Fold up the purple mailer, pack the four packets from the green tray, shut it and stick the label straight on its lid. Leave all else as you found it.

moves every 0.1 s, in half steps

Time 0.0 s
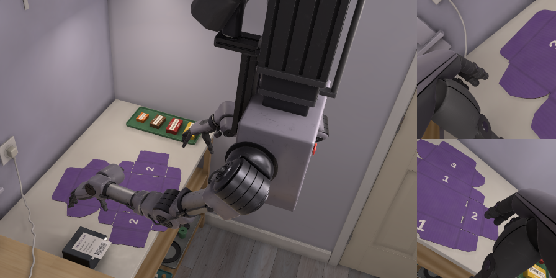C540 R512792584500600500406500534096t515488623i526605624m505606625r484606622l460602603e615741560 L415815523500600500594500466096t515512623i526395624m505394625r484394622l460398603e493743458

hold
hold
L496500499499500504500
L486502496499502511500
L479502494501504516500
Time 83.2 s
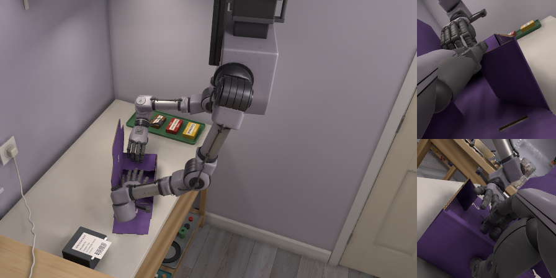C540 R450833606491592461500461408038t516522623i523573624m505577624r487575622l466576609e526772638 L453846565509586550506550413029t555396574i530357597m505347602r480355597l456377585e512770522

R489530498522502522500t499495501i500501501 Lt502501501l500501501
R491528505522504520500t499503500i500496500m500497500r500497500l501497500 Ll501502501
R494524508520504516500t500506499m500496500r500495500l501495500 Lt502501501l500501500
R496516508516504511500m500496500 Lt502501500l500499498
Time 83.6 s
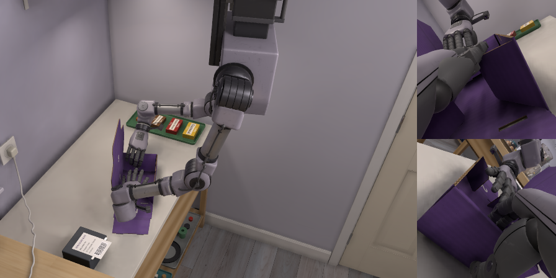C540 R447838607478594475502475403039t515521624i523575625m505576625r487572622l467573609e529772632 L453846565509586550506549413029t556396575i530357597m505347602r480355597l456380589e512770522

R498510507511502507500t501505500i499494500m500497500r500496500l501496500 Ll500498496
R501506504506502504500t501505499i499493499m500497499r500497500 Ll500498495
R501502502t500506499i499493499m500496499r500497499l501497500 Ll500498495
Rt500507499i499493499m500496500r500497499l501497500 Lt502501500l500499496
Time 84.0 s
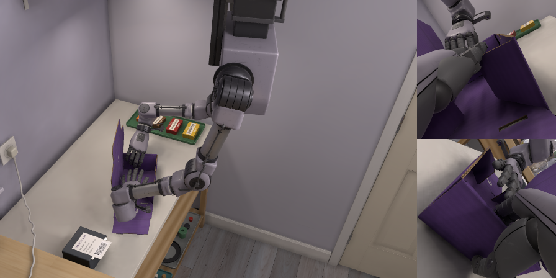C540 R447840608474595480502480402029t516527623i523570625m505572624r487569622l467569609e530773630 L453846565509586550506549413029t555396574i530357597m505347602r480355597l456379586e512770522

R503500501t500506499i499493499m500496500 L503500501500500500500t503502500l500498496
Rt501507499i499492499m500496500l501497500 Ll500499499
Rt501508498i499491498m500496499 L503502501t505502500
Rt501510497i499491498m500496499r500499500l501497500 Lt507502500l500500501
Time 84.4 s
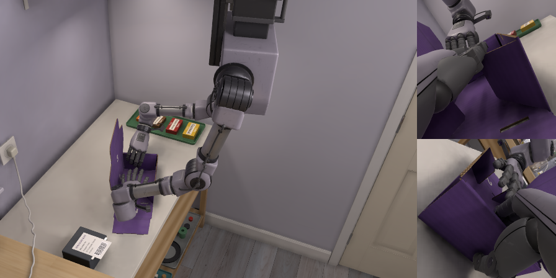C540 R447840608474595480502480402022t515530623i522567625m505568624r487567621l468565609e531773630 L453846565509586550506549413030t556397574i530357597m505347602r480355597l456378583e512770522

Rt501512497i499490498 Lt499499500l500500501
Rt501513497i499490498m500496500r500498500 Ll500500501
Rt502514496i499489498l500499500 Lt496499500l500501501
R498502501503500501500t502516495i499488497m500495499l500498500 L508508499t497499500l500501501
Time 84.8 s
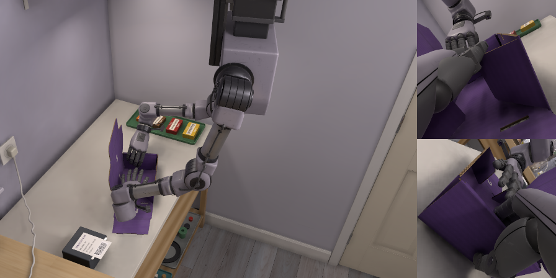C540 R447839608474595480502480402020t515531623i522566625m505566625r488566621l469563609e531773630 L453846565509586550506549413029t555396574i530357597m505347602r480355597l456378584e512770522

R497504503507502502500t502518494i499487496m500495498r500498500l501497500 L512512498501500497500l500501502
R497506505509502503500t502519493i499486496m500494498 L514512497
R498508507509504503500t502520493r500497499l500499500 Lt498500500l500501502
R499508509511504502500t502521493i499485496l500499500 L510512499
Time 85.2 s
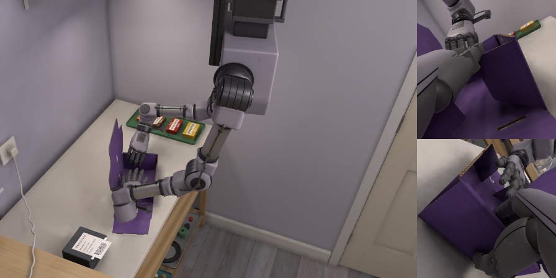C540 R447840608472595485501484401020t516532623i522566626m505566625r488565622l469562609e532772628 L453846565509586550506550413028t550395574i530357597m505347602r480355597l456378586e512770522

R497510509512504504500t502522492i499484495m500493498 Ll500500501
R498512511512504504500
R498512513512504504500t502523491i499483495m500492498l500498500 Lt502500501
R499512515504500505500t502524491i499482495 Lt504501501l501502503
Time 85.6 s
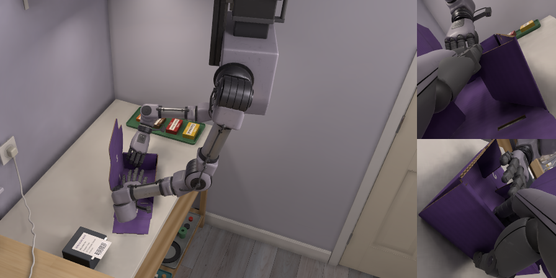C540 R446840608470595491500490400019t516532623i522567625m505566625r488566621l469562610e534772625 L453846564509586550506549413027t548394574i530357597m505347602r480355597l456378586e513770522

R499512517494496506500t503525490i498481494l500497499 Lt503501501l500501500
R498510518485494507500 Ll501503503
R499510517484494508500t503526489i498480494m500490497 Lt503501500l500499498
R499508517482494508500t503527488i498479493r500496499l500498500 Ll500498498
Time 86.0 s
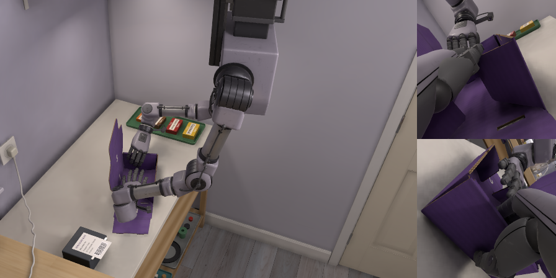C540 R446840609466592480504480402018t516534623i522568626m505567625r488566622l469563609e533773631 L454846564509586550506549413027t549394575i530357597m505347602r480355597l456380588e513771522

R499508515481494506500 Ll499497497
R498508511496500501500 Lt503502500l500498498
R498508507518508496500i498477492m500488495r500494498l501495499 Ll500499499
R499508503531512492500t502523490l501493498 Lt503501500l501502502
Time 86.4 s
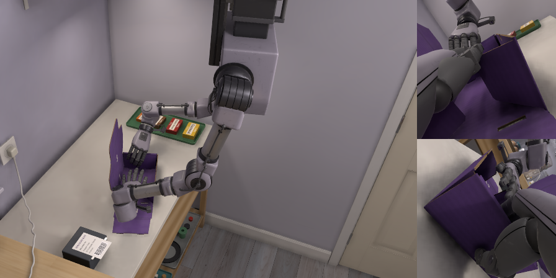C540 R446840609465591477506478403016t516536622i522567626m505567625r488566622l468564610e533773633 L453846565509586550506550413027t548394574i530357597m505347602r480355597l456377585e513771522

R499510504532514489500 Ll500500499
R499510509517508494500i498479493m500490497r500496499l501497499 Lt503501500l501502502
R500510513498500501500t503526488r500497500l500499500 Ll500498497
R499510517487496504500 Ll500497496
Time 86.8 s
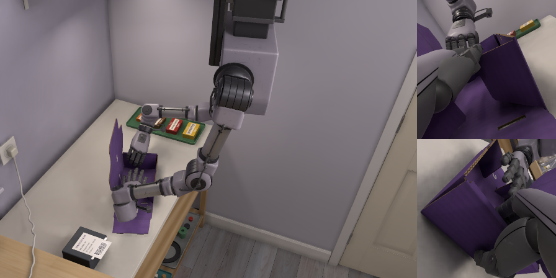C540 R446840609467594487501487401015t516535623i522565625m505565624r488565621l469562609e534773628 L453846564509586550506549413027t547394574i530357597m505347602r480355597l456380589e513771522

R499508517483494506500 Lt503501501l499496494
R501508515481494506500 Lt504501501
R500506513481494506500t503524489r500495499 Lt503501501l500498495
R499506511487496504500 Lt503501500
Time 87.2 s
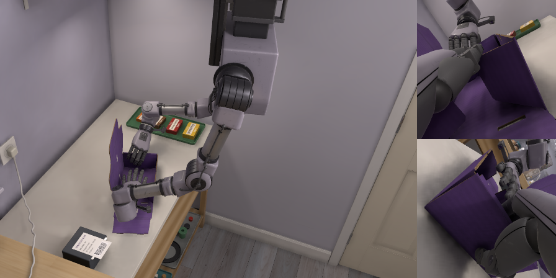C540 R446840610464590473507474404011t516537622i522563625m505564624r488565622l468565609e532773636 L454846565509586550506549413027t548394574i530357597m505347602r480355597l456377585e513771522

Rt503524489i498480493m500490497r500495498 Ll500500498
Ll500501499
Ll500500498
Rt502523490i499485495l501495499 Ll500500499
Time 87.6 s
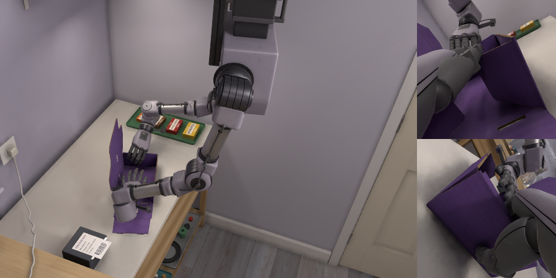C540 R446840610464589471508472404005t516539621i522559624m505560624r488562621l468565609e532773637 L454846565509586550507549413027t548394574i530357597m505347602r480355597l456378582e513771522

Rt502525488i499484494m500493497
R501504502507504502500t503526488i499483494l501494499 Ll500500501
R502504499518510504500t503527487i499482493m500491497r500497499
R503502495527514506500 L509512497501500497500l500500502
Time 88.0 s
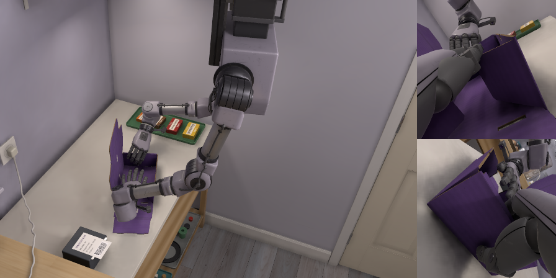C540 R446840610462590478506478403003t516541621i521558625m505560624r488562620l468564609e534773634 L453846565509586550507549413027t548394574i530357597m505347602r480355597l456377582e513771522

R502504493527514506500 Lt502500500
R501502497513506508500 Ll500500502
R503502501496498514500
R501502504487494517500 Lt503501500
